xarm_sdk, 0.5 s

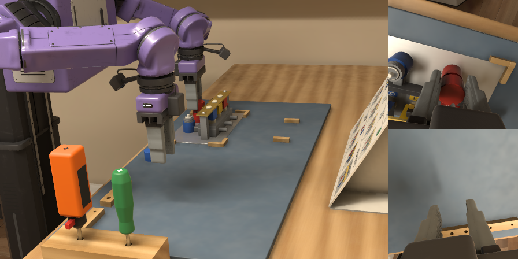R 430 -391 128, 0 0 -100, -6 -100 0, 35. L 351 106 66, 0 0 -100, -2 100 0, 33. Base. Camera 807 -1419 558, -27 90 -34, 96 27 -7
right.set_servo_cartesian([429.7, -391.0, 127.5, -179.9, 0.0, -3.5])
right.set_gripper_position(312)
left.set_servo_cartesian([350.5, 105.9, 66.2, -180.0, 0.1, -179.0])
left.set_gripper_position(297)
base.move(0.0, 0.0, 0.0)

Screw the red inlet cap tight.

right.set_servo_cartesian([430.2, -391.1, 127.3, -179.9, 0.0, -3.5])
left.set_servo_cartesian([354.4, 113.1, 67.0, -180.0, 0.0, -233.0])
left.set_gripper_position(0)
base.move(-0.1, 0.1, 0.0)
